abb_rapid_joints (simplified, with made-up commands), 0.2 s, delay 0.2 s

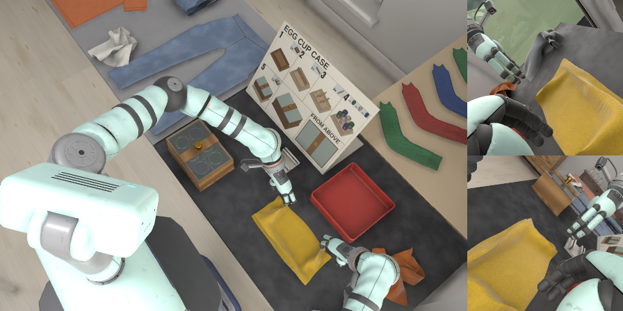R joints 36 34 -27 73 109 -93 -46, 479 -188 89, 0 4 -100, -3 100 4, 46, tips 13 10 105, 18 69 105, 3 70 106. L joints 67 37 -86 78 119 -40 -41, 470 35 90, 0 -4 -100, -6 100 -4, 46, tips 13 -10 105, 18 -68 106, 3 -69 105. Torso joints 320. Base. Camera 122 -228 1228, 24 36 -90, 82 -57 0
T_ROB_R: MoveAbsJ [35.6,34.2,-27.2,73.3,109.0,-93.0,-46.1], v10, fine, tool0;
T_ROB_R: g_MoveTo 46.4;
T_ROB_R: Set_thumb [12.9,10.2,104.7];
T_ROB_R: Set_index [17.9,68.9,105.5];
T_ROB_R: Set_middle [3.0,69.5,105.6];
T_ROB_L: MoveAbsJ [67.1,36.8,-86.1,77.7,119.2,-40.0,-40.7], v10, fine, tool0;
T_ROB_L: g_MoveTo 45.7;
T_ROB_L: Set_thumb [12.8,-10.2,104.8];
T_ROB_L: Set_index [18.0,-68.3,105.5];
T_ROB_L: Set_middle [3.0,-68.6,105.3];
Set_torso [319.5];
Set_base [0.0,0.0,0.0];

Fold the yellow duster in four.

T_ROB_R: MoveAbsJ [34.1,30.9,-28.7,72.9,104.5,-89.4,-47.1], v100, fine, tool0;
T_ROB_R: g_MoveTo 38.2;
T_ROB_R: Set_thumb [12.9,16.4,104.2];
T_ROB_R: Set_index [17.9,64.0,104.9];
T_ROB_R: Set_middle [3.1,65.7,105.0];
T_ROB_L: MoveAbsJ [66.2,31.7,-87.9,75.2,114.9,-36.5,-38.5], v150, fine, tool0;
T_ROB_L: g_MoveTo 41.2;
T_ROB_L: Set_thumb [12.8,-12.1,104.6];
T_ROB_L: Set_index [17.9,-65.8,105.2];
T_ROB_L: Set_middle [3.0,-66.7,105.8];
